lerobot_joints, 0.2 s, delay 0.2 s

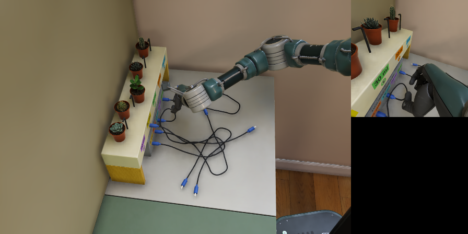R joints 39 50 -49 88 17 -96 142, 578 -419 128, 44 -12 -89, -29 -96 -2, 9, tips 17 30 106, 18 64 108, 7 43 74, -10 40 66, -21 39 59. Torso joints 791. Base. Camera 633 421 1134, -4 -61 -79, -99 14 -5
{"j1.pos": 39.4, "j2.pos": 50.4, "j3.pos": -48.7, "j4.pos": 88.0, "j5.pos": 17.4, "j6.pos": -96.4, "j7.pos": 141.7, "grip.pos": 9, "thumb_x.pos": 17.1, "thumb_y.pos": 29.9, "thumb_z.pos": 106.4, "index_x.pos": 17.7, "index_y.pos": 63.9, "index_z.pos": 108.0, "middle_x.pos": 6.5, "middle_y.pos": 43.4, "middle_z.pos": 74.1, "ring_x.pos": -9.5, "ring_y.pos": 40.1, "ring_z.pos": 65.7, "little_x.pos": -21.4, "little_y.pos": 39.0, "little_z.pos": 59.4, "t1.pos": 791.4, "forward.pos": 0.0, "left.pos": 0.0, "turn_left.pos": 0.0}

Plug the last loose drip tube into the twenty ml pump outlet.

{"j1.pos": 37.8, "j2.pos": 52.2, "j3.pos": -49.3, "j4.pos": 94.1, "j5.pos": 17.3, "j6.pos": -94.7, "j7.pos": 139.2, "grip.pos": 13, "thumb_x.pos": 17.1, "thumb_y.pos": 27.0, "thumb_z.pos": 106.3, "index_x.pos": 16.8, "index_y.pos": 66.7, "index_z.pos": 108.0, "middle_x.pos": 6.5, "middle_y.pos": 43.6, "middle_z.pos": 73.8, "ring_x.pos": -9.6, "ring_y.pos": 40.2, "ring_z.pos": 65.4, "little_x.pos": -21.1, "little_y.pos": 38.8, "little_z.pos": 59.0, "t1.pos": 791.4, "forward.pos": 0.1, "left.pos": 0.0, "turn_left.pos": 0.0}
